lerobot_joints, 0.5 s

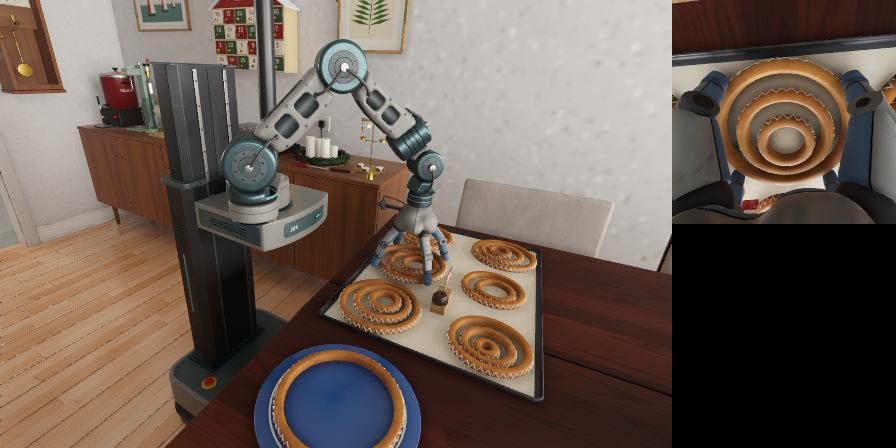R joints 55 -96 37 104 0 40 -3, 457 123 23, 0 0 -100, 73 69 0, 160, tips 0 -99 153, 101 0 153, 0 99 154, -100 0 154. Torso joints 531. Base. Camera 684 -660 478, -46 78 -41, 85 52 4
{"j1.pos": 55.0, "j2.pos": -95.7, "j3.pos": 36.6, "j4.pos": 103.5, "j5.pos": 0.1, "j6.pos": 39.8, "j7.pos": -2.8, "grip.pos": 100, "thumb_x.pos": 0.0, "thumb_y.pos": -99.3, "thumb_z.pos": 153.3, "index_x.pos": 101.0, "index_y.pos": 0.0, "index_z.pos": 153.1, "middle_x.pos": 0.0, "middle_y.pos": 99.4, "middle_z.pos": 153.8, "ring_x.pos": -99.6, "ring_y.pos": 0.0, "ring_z.pos": 153.6, "t1.pos": 530.6, "forward.pos": 0.0, "left.pos": 0.0, "turn_left.pos": 0.0}

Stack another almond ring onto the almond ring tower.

{"j1.pos": 57.1, "j2.pos": -94.1, "j3.pos": 26.1, "j4.pos": 105.3, "j5.pos": 0.1, "j6.pos": 48.4, "j7.pos": -6.6, "grip.pos": 100, "thumb_x.pos": 0.0, "thumb_y.pos": -94.9, "thumb_z.pos": 155.2, "index_x.pos": 91.3, "index_y.pos": 0.0, "index_z.pos": 157.2, "middle_x.pos": 0.0, "middle_y.pos": 90.1, "middle_z.pos": 157.7, "ring_x.pos": -92.1, "ring_y.pos": 0.0, "ring_z.pos": 156.7, "t1.pos": 530.7, "forward.pos": 0.1, "left.pos": 0.0, "turn_left.pos": 0.0}
